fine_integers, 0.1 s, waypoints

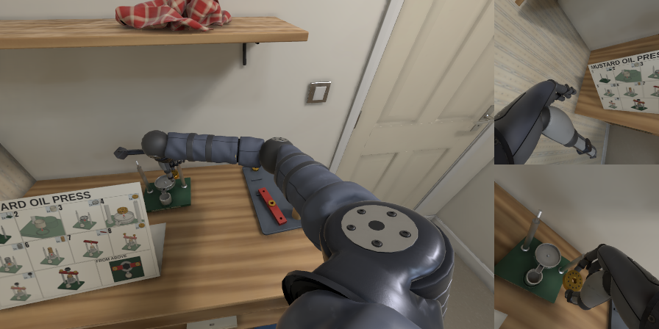R 663 -265 168, -1 0 -100, 82 -58 0, 22, tips 14 22 125, 15 72 125, 6 45 63, -10 42 56, -22 42 51. L 557 253 428, 0 0 -100, -100 0 0, 96, tips 15 12 123, 21 -106 124, 4 -106 125, -13 -107 122, -28 -104 102. Base. Head -47 41. Camera 108 -61 668, 51 -55 -66, -73 -68 0
66294,-26511,16795,-27888,-14416,77,2192,1449,2179,12452,1480,7205,12548,637,4537,6252,-1011,4216,5596,-2203,4202,5066,55660,25327,42830,-22215,22208,-14,9600,1507,1201,12308,2107,-10565,12424,401,-10619,12530,-1251,-10691,12154,-2811,-10437,10222,0,0,0,-8211,7159

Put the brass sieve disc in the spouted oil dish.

71222,-26036,17976,-27281,-15489,-51,664,1585,3433,12267,1613,6046,12326,640,4461,6335,-1060,4168,5669,-2130,4104,5131,55635,25297,42829,-22219,22211,-13,9600,1507,1201,12308,2107,-10565,12424,401,-10619,12530,-1251,-10691,12154,-2811,-10437,10222,-1,0,0,-8187,7154
